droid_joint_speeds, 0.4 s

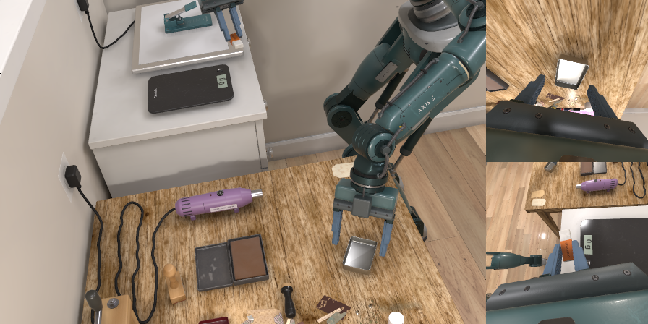R joints 84 -2 -72 55 -75 73 -50, 516 165 986, -14 64 -75, 97 22 1, 21. L joints 12 91 -40 71 83 -47 48, 352 728 796, 20 33 -92, -87 50 -1, 82. Torso joints 342. Camera 558 1373 1628, -1 -75 -66, -98 12 -12

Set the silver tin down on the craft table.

[0.00, 0.00, 0.00, 0.00, 0.00, 0.00, 0.00, 1.00, 0.05, -0.19, 0.05, -0.21, -0.09, -0.03, -0.10, 0.25, 0.000]
